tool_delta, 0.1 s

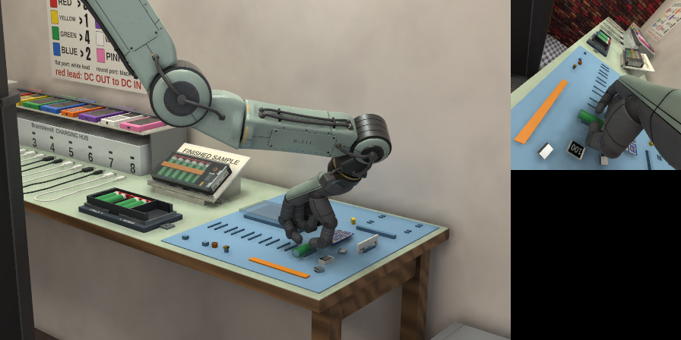R 98 583 1493, 0 100 0, -70 0 72, 8, tips 22 37 129, 23 76 131, 8 52 89, -13 49 80. Camera 596, 0 28 96, 100 0 0

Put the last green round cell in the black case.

R500500507500500500499t500500500i500500500m500500500r500500499
